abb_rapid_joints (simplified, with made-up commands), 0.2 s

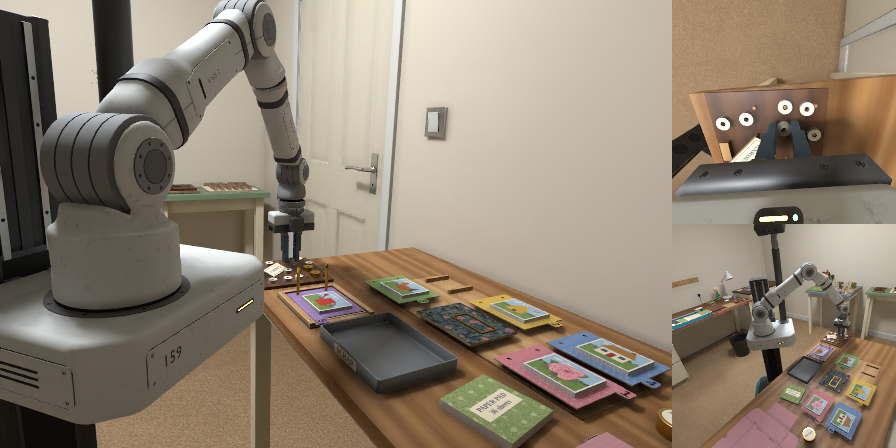R joints -93 52 92 0 36 136, 27 588 30, 0 1 -100, 68 74 1, 19. Torso joints 542. Base. Camera 477 -403 363, -31 93 -22, 94 32 4
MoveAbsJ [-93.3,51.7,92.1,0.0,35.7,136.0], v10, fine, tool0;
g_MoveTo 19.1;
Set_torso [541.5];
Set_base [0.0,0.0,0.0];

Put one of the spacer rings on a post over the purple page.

MoveAbsJ [-92.6,48.4,93.8,0.0,37.3,135.3], v150, fine, tool0;
g_MoveTo 11.4;
